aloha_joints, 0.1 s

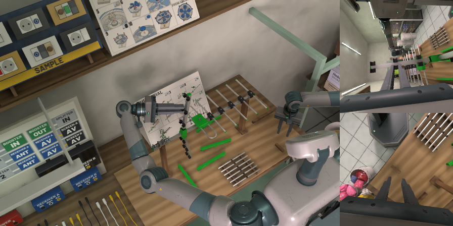R joints 58 70 -66 131 -103 92 -62, 432 -359 129, 0 0 -100, 86 52 0, 36. L joints 70 24 -31 58 131 -107 -150, 654 131 444, -43 -89 -16, 0 17 -98, 14. Torso joints 753. Base. Camera -243 660 1666, 57 -30 -77, -53 -85 -6
[1.213, 0.427, -0.532, 1.021, 2.282, -1.863, -2.617, 0.11, 1.010, 1.219, -1.157, 2.291, -1.792, 1.598, -1.086, 0.28, 0.753, 0.000, 0.000, 0.000]

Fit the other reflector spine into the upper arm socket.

[1.208, 0.427, -0.533, 1.016, 2.279, -1.871, -2.626, 0.00, 1.010, 1.219, -1.157, 2.292, -1.792, 1.597, -1.086, 0.28, 0.753, 0.000, 0.000, 0.000]
